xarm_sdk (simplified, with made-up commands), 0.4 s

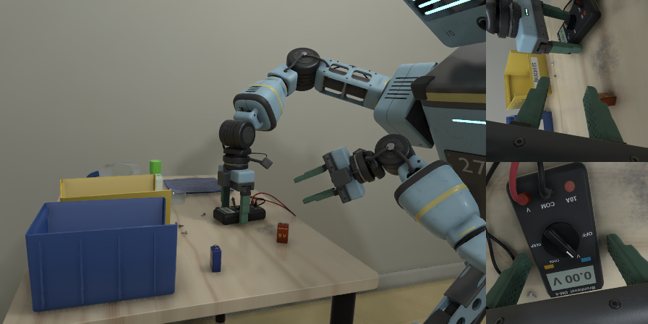R 529 -418 741, 0 1 -100, -6 100 1, 88. L 439 -245 841, 57 -68 -47, -30 36 -88, 40. Camera 945 427 1047, -45 -87 -18, -89 45 4
right.set_servo_cartesian([529.1, -417.8, 740.8, 179.7, 0.2, -176.3])
right.set_gripper_position(678)
left.set_servo_cartesian([438.7, -245.3, 840.9, -118.1, 0.0, -140.1])
left.set_gripper_position(309)

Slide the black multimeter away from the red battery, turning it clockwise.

right.set_servo_cartesian([529.3, -417.8, 774.1, 179.5, -0.3, -175.8])
left.set_servo_cartesian([438.5, -245.3, 841.1, -118.1, 0.0, -140.1])
